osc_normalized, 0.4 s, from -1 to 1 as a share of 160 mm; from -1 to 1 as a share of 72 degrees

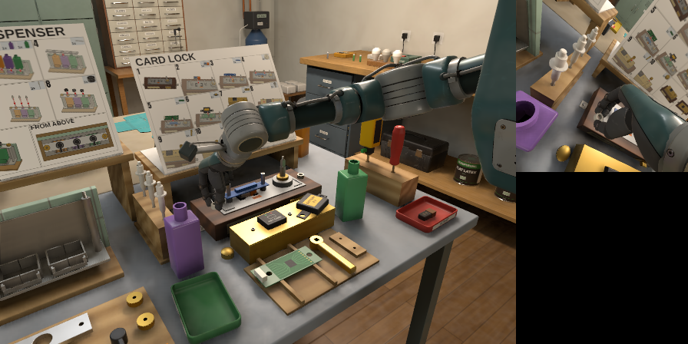R 551 222 890, 0 1 -100, 100 8 0, 11, tips 15 34 124, 24 59 125, 6 60 125, -10 40 58, -22 41 53. Camera -84 472 1288, 78 -44 -44, -50 -87 -1

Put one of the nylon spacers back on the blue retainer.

[0.243, -0.250, 0.207, 0.000, 0.000, 0.000, 1.00, 0.006, 0.007, -0.002, 0.000, 0.000, 0.000, 0.000, 0.000, 0.000, -0.006, 0.001, -0.008, -0.001, 0.005, -0.008]
